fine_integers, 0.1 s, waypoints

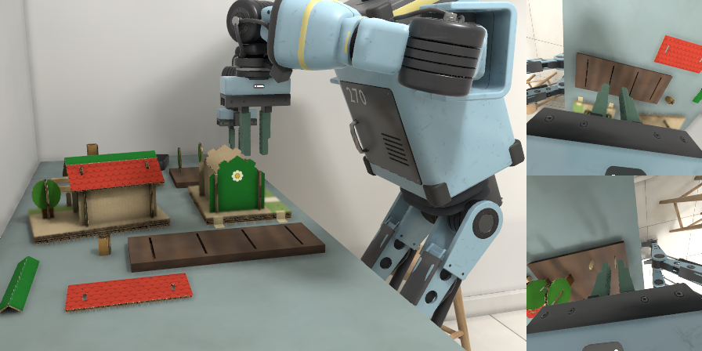R 334 -374 53, 0 0 -100, -100 0 0, 14. L 456 273 186, -1 0 -100, 100 1 -1, 20. Base. Camera 695 1144 361, -27 -93 -24, -96 28 1
33450,-37360,5321,-22202,22193,-10,1425,45573,27289,18559,-22101,-22241,91,1975,0,0,0

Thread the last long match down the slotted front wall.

33348,-37175,5321,-22142,22185,162,1425,45573,27292,18554,-22133,-22326,-39,1975,48,-65,-4
